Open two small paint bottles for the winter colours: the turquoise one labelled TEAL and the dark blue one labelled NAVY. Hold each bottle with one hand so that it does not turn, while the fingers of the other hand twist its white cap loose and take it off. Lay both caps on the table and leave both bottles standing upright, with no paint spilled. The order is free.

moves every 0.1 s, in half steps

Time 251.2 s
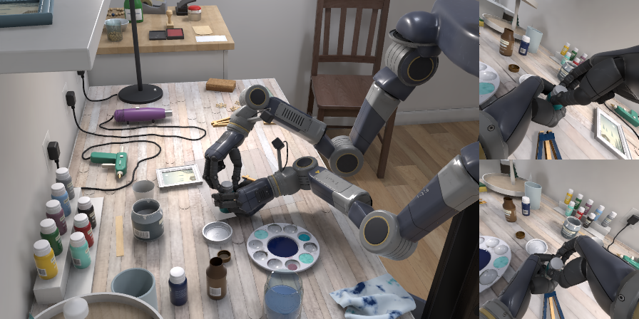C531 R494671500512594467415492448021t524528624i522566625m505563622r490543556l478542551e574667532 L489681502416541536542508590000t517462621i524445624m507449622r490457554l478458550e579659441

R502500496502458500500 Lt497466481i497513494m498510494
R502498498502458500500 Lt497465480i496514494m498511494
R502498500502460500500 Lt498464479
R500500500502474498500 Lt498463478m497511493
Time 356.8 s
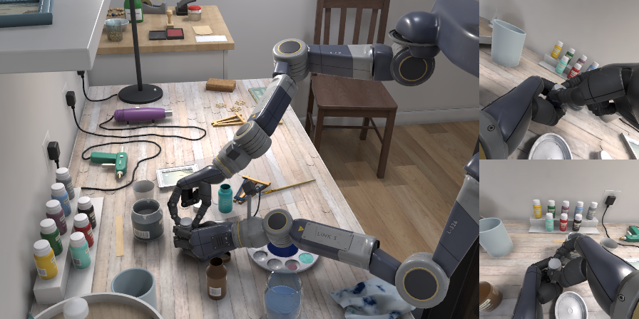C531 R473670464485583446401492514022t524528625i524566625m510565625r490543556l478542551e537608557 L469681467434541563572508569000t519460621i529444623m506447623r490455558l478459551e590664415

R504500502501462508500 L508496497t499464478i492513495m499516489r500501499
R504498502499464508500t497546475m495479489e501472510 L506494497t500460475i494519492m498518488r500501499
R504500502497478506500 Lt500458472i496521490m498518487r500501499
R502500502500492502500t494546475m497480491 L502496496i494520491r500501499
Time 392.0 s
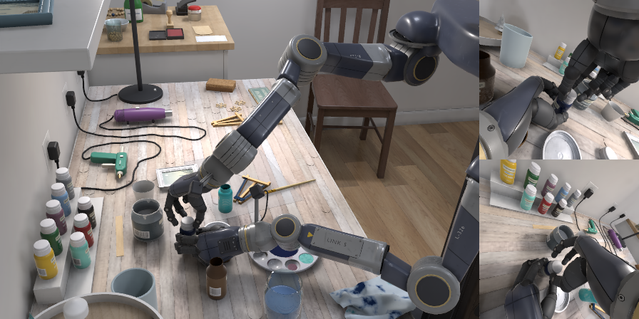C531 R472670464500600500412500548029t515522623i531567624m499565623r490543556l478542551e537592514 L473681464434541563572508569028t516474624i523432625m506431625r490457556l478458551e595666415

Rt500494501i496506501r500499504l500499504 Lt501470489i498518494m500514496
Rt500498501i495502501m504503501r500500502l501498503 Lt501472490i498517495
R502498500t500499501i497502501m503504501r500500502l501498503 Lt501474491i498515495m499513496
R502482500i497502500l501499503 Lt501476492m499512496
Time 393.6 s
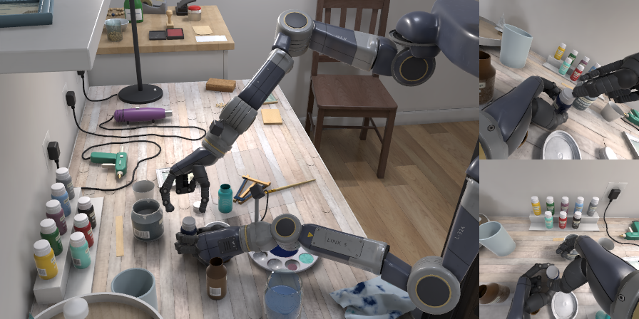C531 R472662467500582442401510513060t515509624i523584626m506584625r490540566l478539559e536590556 L473681464434541563571508569028t515475624i524433625m506431625r490457556l478458551e595667414

R503502510467482505500 Lt502472491i497515495m500512496
R501502510469482505500 Lt502473491i498515495
R501504510469484505500e521590552 Lt502474491
R501504508469484505500e533640550
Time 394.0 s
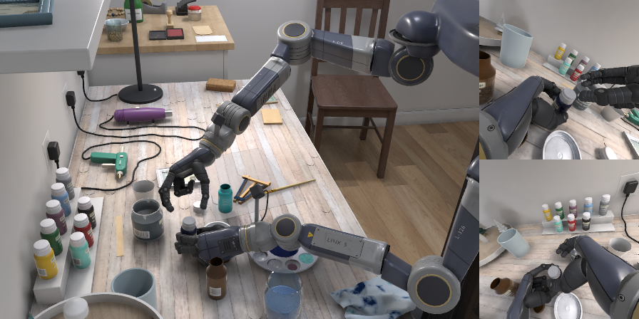C531 R472662468507566425400508498060t515509624i523584626m506584625r490540566l478539559e540602567 L473681464434541563572508569028t515475624i524433625m506431625r490457556l478458551e595667415

R501504508471484505500e547672529 Lt502470490i497516495m500513496
R501504510469482505500 Lt503466487i497518494m500515495
R501508510467482507500 Lt503465486i497519493m500516494
R501506508475486508500
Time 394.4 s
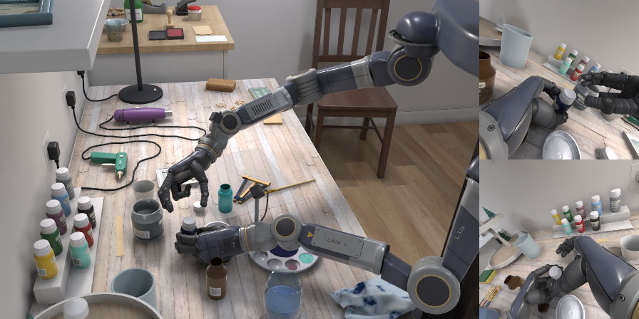C531 R472662470515547413401502484060t515509624i523584626m506584625r490540566l478539559e551636569 L473681464434541563571508569028t515475624i524433625m507431625r490457556l478458551e595667414

R504502502487492505500
hold
R502498498500500500500
Lt504466487i498518494m499515495
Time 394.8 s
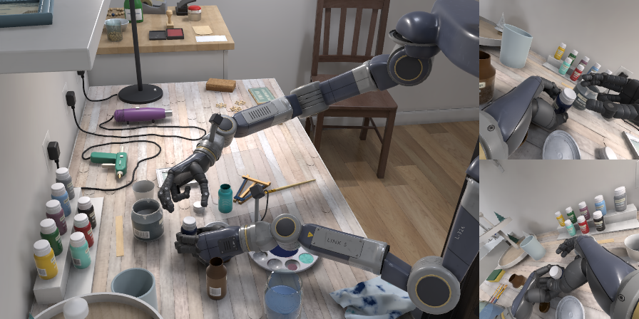C531 R472663470517542411402500481060t515509624i523584626m506584625r490540566l478539559e553641567 L473681464434541563571508569028t515475624i524433625m507431625r490457556l478458551e595667414

Lt504467487m499514495
Lt503469489i497517495m499514496
Lt503470490i497516495m499513496
Lt503471490i497515495m499512496
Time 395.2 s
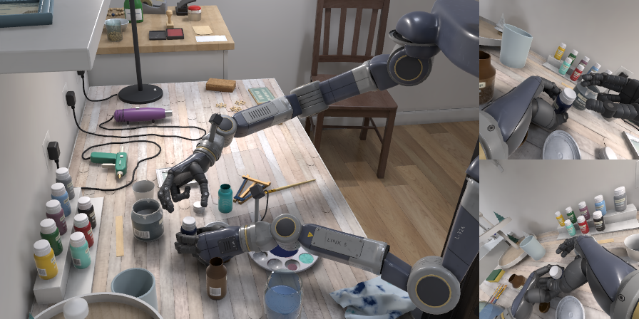C531 R472663470517542411402500481060t515509624i523584626m506584625r490540566l478539559e553641567 L473681464434541563571508569028t515475624i524433625m506431625r490457556l478458551e595667414

R502498498 Lt503473491
Lt503474491i498514495m500511496
Lt503472490i498516495m500512496
Lt503468488i498517494m500514495
Lt504464485i497520493m499516494
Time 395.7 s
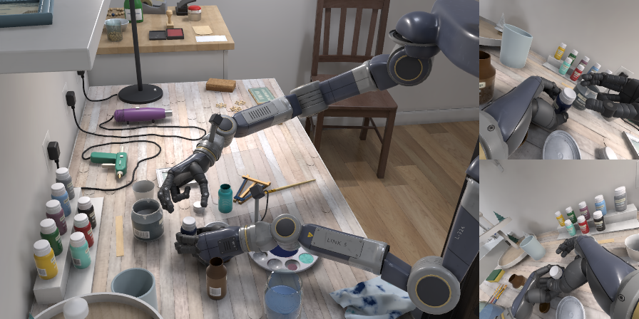C531 R472663470517542411402500481060t515509624i523584626m506584625r490540566l478539559e553641567 L473681464434541563571508569028t515475624i524433625m507431625r490457556l478458551e595667414

Rt500497500i500503500m500495499
Rt500491501i497510501m499481490
Rt500484500i494517499m499463470 Lt504465486
Rt500482499i493517498m500466456
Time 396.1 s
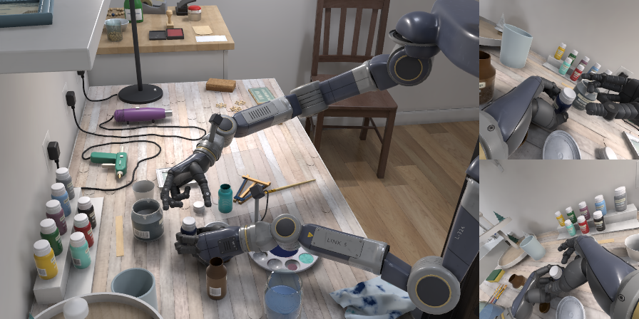C531 R472663470517542411402500481063t515500625i521595626m505562613r490540566l478539559e553641567 L473681464434541563571508569027t515474624i524433625m506431625r490457556l478458551e595667414

Rt500487498m501481462
Rm501497482
Ri499501500m501499494
Rm500500497
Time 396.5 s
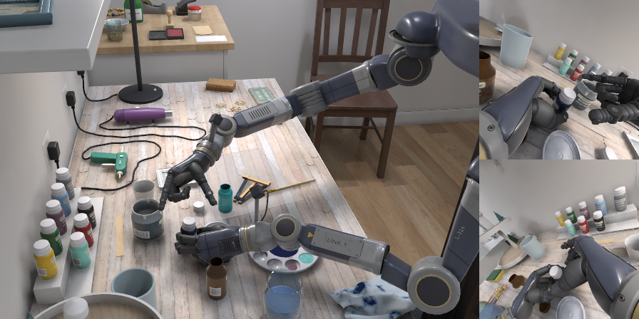C531 R472663470517542411402500481072t515488623i516606624m506544577r490540566l478539559e553641567 L473681464434541563571508569028t515474624i524433625m506431625r490457556l478458551e595667414

Rt500501500i499499500 Lt503466487i497519494m500515495
Rt500509501i499492501 Lt501483496i499509498m500508498
Rt500517501i500488501 Lt500501500i501500500m499500500
Rt500515501i500490500 Lt500502500i500499500m500499500
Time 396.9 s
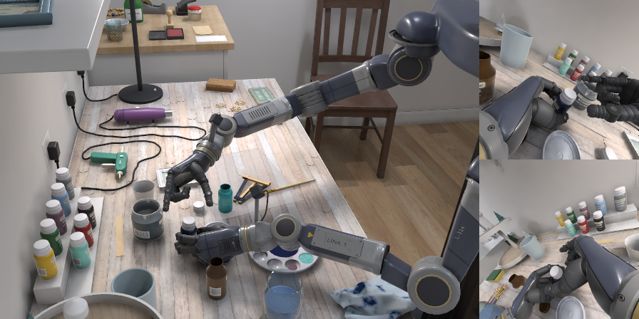C531 R472663470517542411402500481053t515500624i515593627m506544574r490540566l478539559e553641567 L473681464434541563571508569031t515477624i525432625m505430625r490457556l478458551e595667414

Rt500513500i500494499 Lt500502500i500497500m500497500
Rt500513500i500492499 Lt500503500i499496500m500496500
Rt500507500i500489500 Lt500509500i500491500m500491500r500501502l500501502
Rt500505500i500490500 Lt500508500r500501504
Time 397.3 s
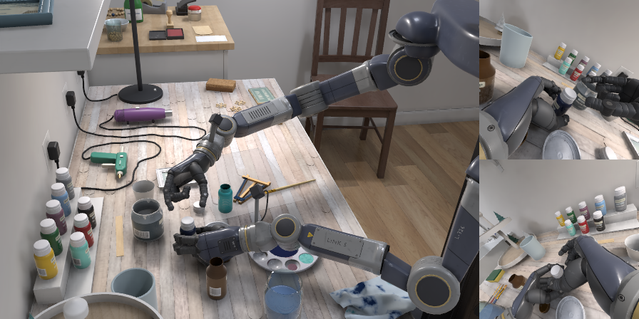C531 R472663470517542411402500481036t515513624i515584625m506544574r490540566l478539559e553641567 L473681464434541563571508569039t515480624i524426625m506425625r490458556l478458551e595667415

Rt500503500i500495500 Lt500505500i500495500m501497500r501503505l501502506
Rt500506500i500494500 Lr500501506l501501503
Rt501524496i502477496m500500497r500501498l501501498 Lr500500504
Rt500505499i500493499m500500499r500501500l501500500 Lr500499503l501501503
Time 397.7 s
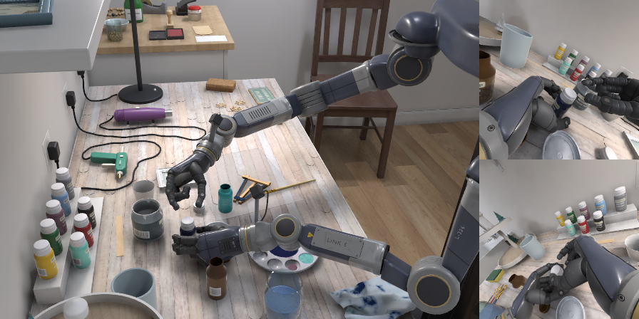C531 R472663470517542411402500481021t515521624i516572625m506544574r490540565l479539559e553641567 L473681464434541563571508569048t515485624i524422625m507422625r490460563l478460556e595667415

Rt500494500i500506500m500500501r500500501l500500501 Lr500500502
Ri499514502m500500502 Lr500500502
Ll500500502
Lr500500501l500500501
hold
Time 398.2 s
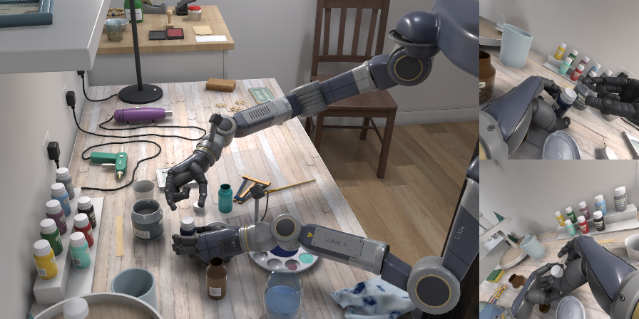C531 R472663470517542411402500481030t515516624i515578626m506544574r490540566l478539560e553641567 L473681464434541563571508569048t515485624i524422625m507422625r490459566l479461559e595667415

R504506496500502502500 L500498500
R505518492499504506500 L500498502500498500500
R503526488499504510500 L498498504
R503528486499504510500 L498500504500498500500
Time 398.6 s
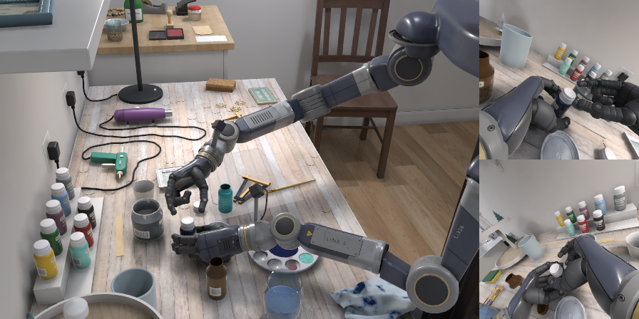C531 R472666469514542410402496483030t515515624i515578626m506544574r490540566l478539560e554644565 L472681464433541562571508570048t515485624i524422625m507422625r490460566l479461560e595667415

R503524488499504506500 L498500504
R503516490 L499498506500498500500
R503510490 L498498504500496500500
R503508492 L498498504
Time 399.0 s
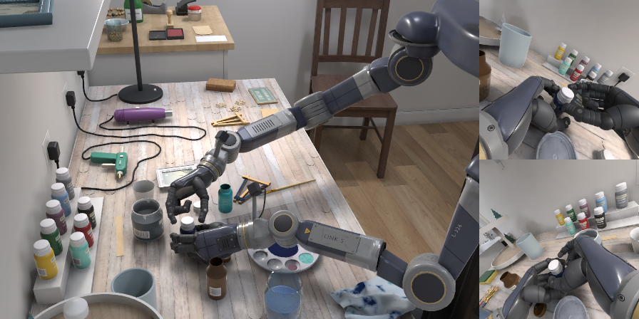C531 R472670467511542410401493484030t515515624i515578626m506544574r490540566l478539560e556648562 L472681465433541561570508571048t515485624i524422625m507422625r490460566l479461560e594666416

R503506494
hold
hold
hold
R504498498 L500500504
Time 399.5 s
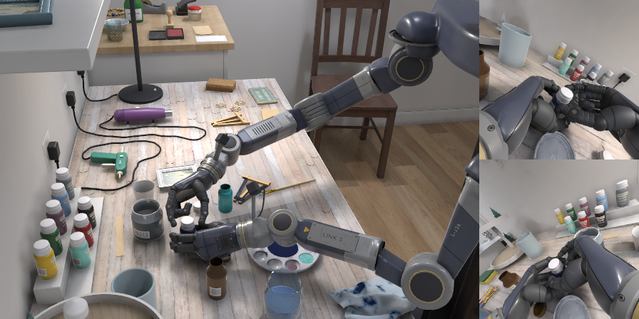C531 R472672466511542410401493484030t515515624i515578626m506544574r490540566l478539560e556648561 L471681465432541561569508572048t515485624i524422625m507422625r490460566l479461560e593666417

R504498496 L497500508
R505498494500502500500 L495498510
R505498494 L495496510
R504498496500502502500
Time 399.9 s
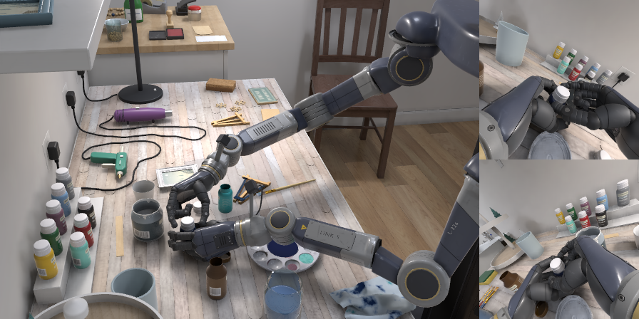C531 R473672465511542410401493485030t515515624i515578626m506544574r490540566l478539560e556648561 L470681467432541561569508572048t515485624i524422625m507422625r490460566l479461560e591666418

hold
hold
hold
Rt500509501i500491500 Lt500495500i500505500m500505500
Rt500512501i500488500
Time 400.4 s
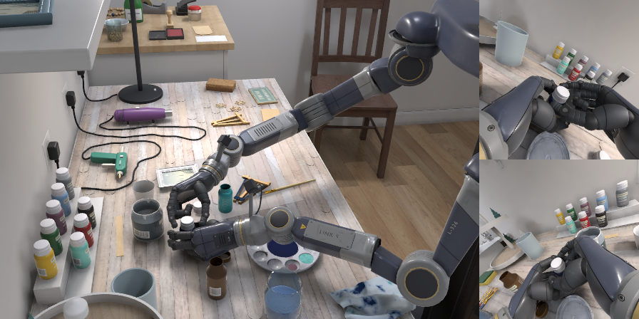C531 R473672464510542410401492486028t515517624i515576626m506544574r490540566l478539560e556649561 L470681467432541561569508572047t515485624i524423625m507423625r490460566l479461560e591666418

Rt500512500i500487500 Lt500495500i500505500m500505500
Rt500512500i501487500 Lt500496500i500505500m500505500
Rt500509497i501490497l501500499 Lt500496500i500505500m500505500
Rt503530488i505470486m500500497r500500497l501501498 Lt500496500i500505500m500505500
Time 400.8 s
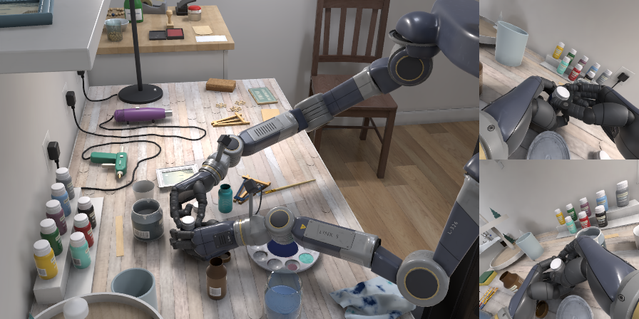C531 R473672464510542410401492486014t515526625i515566627m506544574r490540566l478539560e556649561 L470681467432541561569508572034t515479624i524430625m507430625r490460566l479461560e591666418

Rt506547474i509455471l501500497 Lt500496500i500506500m500505500
Rt507551469i510453468m500500497r500500497 Lt500496500i500505500m500505500
Rt508552468i511452468m500500497r500500497l500500497 Lt500496500i500506500m500505500
Rt507549470i511450466m500500497r500500497 Lt500495500i500506500m500502500
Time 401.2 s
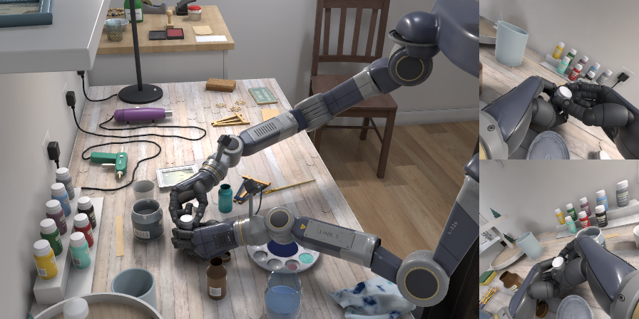C531 R473672464510542410401493486008t516534622i515570625m506544571r490540563l479539556e556649561 L470681467432541561569508572024t515474624i524436626m507435626r490460566l479461560e591666418

Rt506542474i513445464m500500497r500500497l501501498 Lt500495500i500501500m500500499
Rt502535478i511450467m500501498r500500497l501501498 Lt500489497i499505498m499505498
Rt501536477i510452468m500500498l500501498 Lt503469488i497515494m499515494r500500498l500499498
Rr500501497l500500498 Lt506453474i496524489m498524488r500500497l501500497
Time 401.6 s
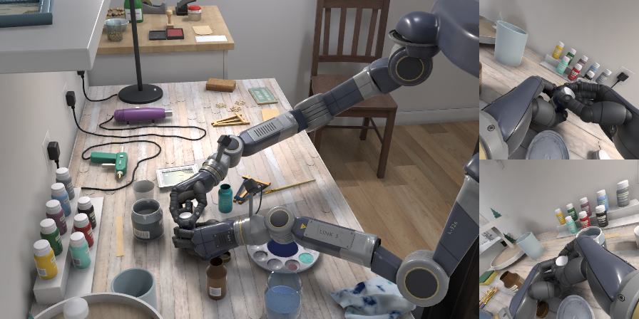C531 R473672464510542410401492485000t520539621i516562623m506546563r490540559l479540553e556649561 L470681468432541561570508571014t516469624i524440624m506439624r490460566l479461559e591666418

Lt507452470i496525487m499524486l501500497
Rt501537476l500501498 Lt506455472i498525488m497520488r500500497l501499498
R497498508 Lt506457473i500523489r500499498l501500498
Ri510454469r500501499 Lt505457473m498518489r500499498l500500498
